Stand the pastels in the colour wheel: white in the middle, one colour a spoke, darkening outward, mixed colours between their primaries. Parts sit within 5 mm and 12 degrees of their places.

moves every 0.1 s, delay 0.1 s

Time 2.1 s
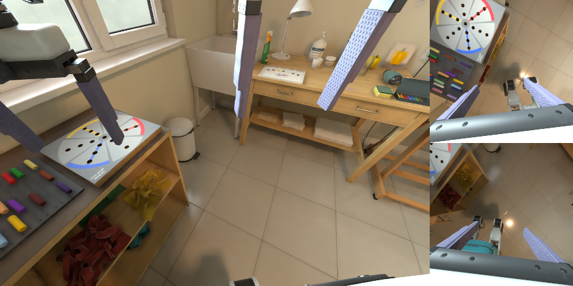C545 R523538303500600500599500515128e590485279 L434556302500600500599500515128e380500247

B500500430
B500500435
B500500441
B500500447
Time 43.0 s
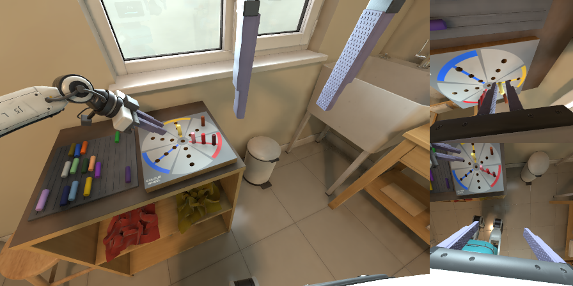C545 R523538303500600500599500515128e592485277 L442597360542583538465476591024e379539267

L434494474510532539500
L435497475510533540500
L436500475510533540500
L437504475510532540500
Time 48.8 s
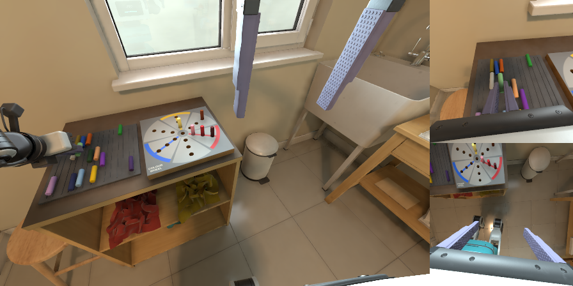C545 R523538303500600500599500515128e592485277 L381601342477575562589492544013e362538234

L556481524490469463500
L561491526489468461500
L563499526489467460500e525499542
L563502525489467459500e523504534
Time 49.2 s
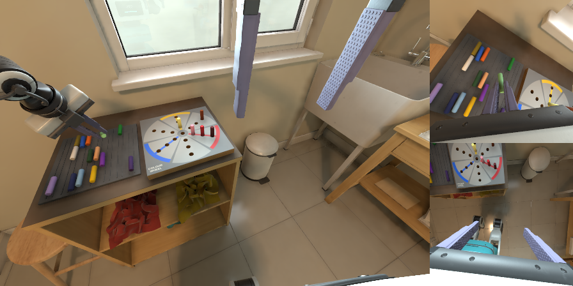C545 R523538303500600500599500515128e592485277 L404593352498590543547463580013e371534256

L564504525490467459500
L564505526490466460500
L561506524490468462500
L555506522491471464500
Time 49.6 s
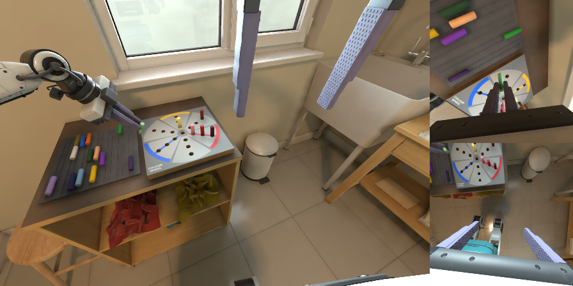C545 R523538303500600500599500515128e592485276 L433594363535587535478471593013e381538269

L540507517494477473500
L526507511496485482500
L513505505499492491500
L503503502
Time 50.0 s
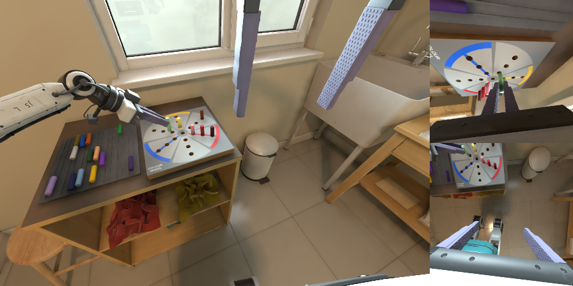C545 R523538303500600500599500515128e592485276 L452597371555572542441499581013e385547273

L499502500500500500500
hold
hold
hold
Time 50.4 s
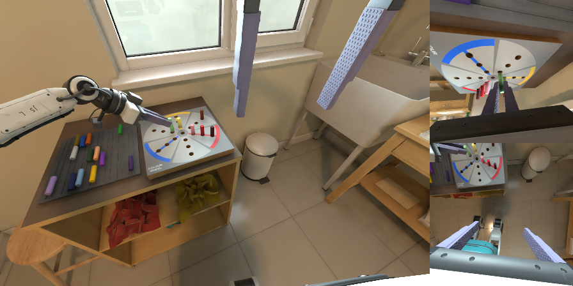C545 R523538303500600500599500515128e592485276 L453598371556571543439500579013e385548273

L499502499
L499505499
L499509499
L500512500
L500511500
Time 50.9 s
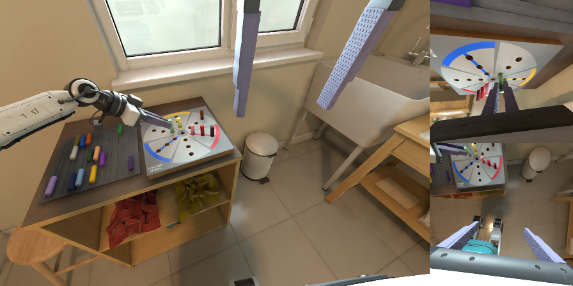C545 R523538303500600500599500515128e592485277 L452600371556571543439500579013e385549273

L500508500500500500511
L500504500
hold
L500501500
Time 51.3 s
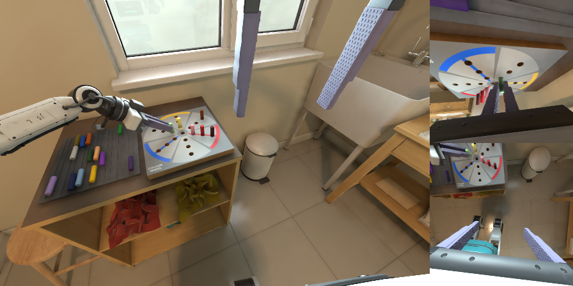C545 R523538303500600500599500515128e592485277 L452603371556571543439500579014e385550273

hold
hold
L499499500
L492495497501503503500
L482490493502507508500
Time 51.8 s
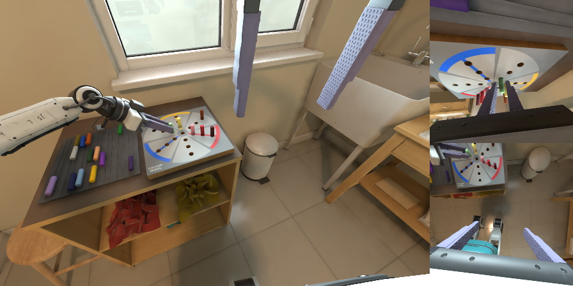C545 R523538303500600500599500515128e592485276 L452603370556571543440500580024e385550272

L464484486505514517500
L447481480507522527500
L437483478509527534500e485473486
L433489478510530537500e485474482
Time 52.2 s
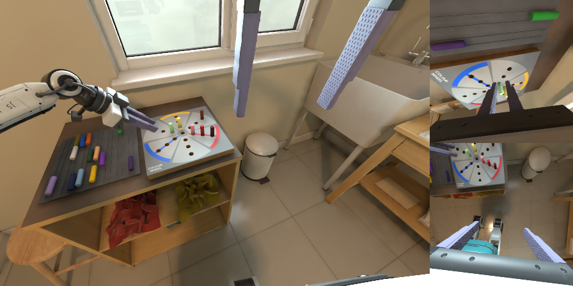C545 R523538303500600500599500515128e592485277 L437597365545581538459481589024e381543269

L433494479510532539500
L434497480509533540500
L436500480510532540500
L437504480510532540500
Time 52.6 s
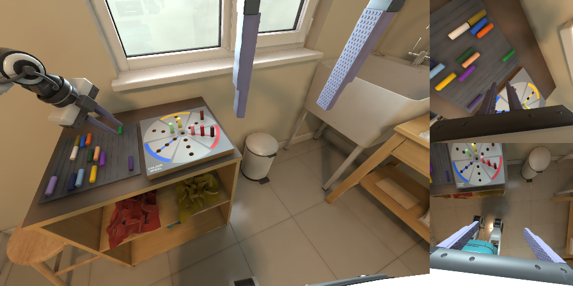C545 R523538303500600500599500515128e592485277 L408593356512592538523460589024e374535259

L439510481510531539500
L443514481510530538500
L451517483508527533500
L462516487506521526500
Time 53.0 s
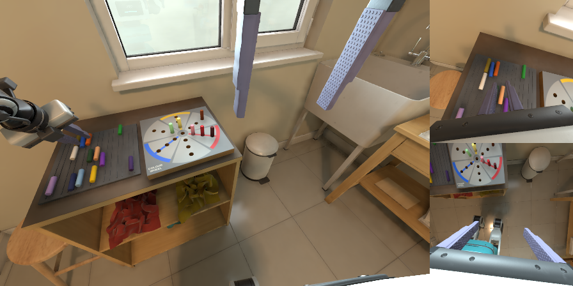C545 R523538303500600500599500515128e592485277 L381597347481581555579479558024e364537241

L477513492504513516500
L490509496502506508500
hold
L500501500500500500500
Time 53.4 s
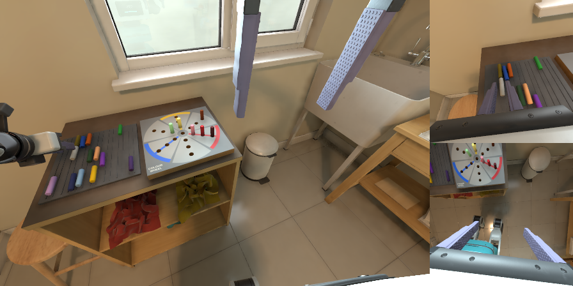C545 R523538303500600500599500515128e592485277 L370603343473571566593500537024e362541230

L500500500
hold
hold
hold
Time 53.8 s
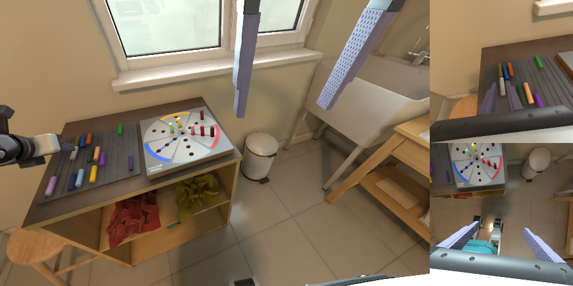C545 R523538303500600500599500515128e592485277 L370603343474571566593500537024e361541229

L500505500
L500510501500501500500
L500513501
L500513500
